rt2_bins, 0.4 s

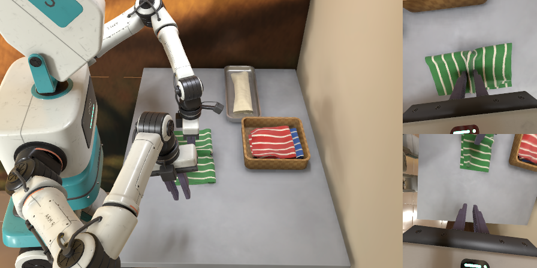R 372 -202 141, 18 8 -98, 98 -10 17, 19. L 419 65 14, 0 0 -100, -7 -100 0, 21. Base. Camera 357 -829 938, 8 72 -68, 99 -10 0

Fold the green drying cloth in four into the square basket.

0 128 128 128 128 128 128 218 128 128 128 128 129 128 218 128 128 128
